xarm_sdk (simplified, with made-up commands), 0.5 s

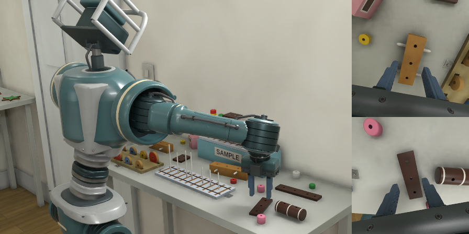R 407 -294 52, 0 0 -100, 40 -92 0, 46. L 489 385 66, 0 0 -100, -99 -13 0, 48. Base. Camera -650 -1330 762, 56 78 -29, 80 -60 -6
right.set_servo_cartesian([406.7, -293.9, 52.3, -179.9, 0.1, 23.5])
right.set_gripper_position(353)
left.set_servo_cartesian([489.0, 384.8, 66.4, -180.0, -0.2, -82.3])
left.set_gripper_position(370)
base.move(0.0, 0.0, 0.0)

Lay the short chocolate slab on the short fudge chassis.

left.set_servo_cartesian([488.1, 383.3, 42.5, -179.9, -0.1, -82.2])
base.move(-0.1, 0.0, 0.0)
